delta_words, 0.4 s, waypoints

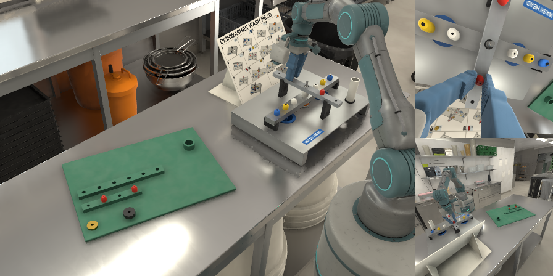R 324 871 1408, -9 99 -10, -71 -13 -69, 16. Base. Camera 1041, 0 64 77, 100 -1 0

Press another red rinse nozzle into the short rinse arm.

R left 1 down 1 away 1 tipaway 0 open 14 B500500500
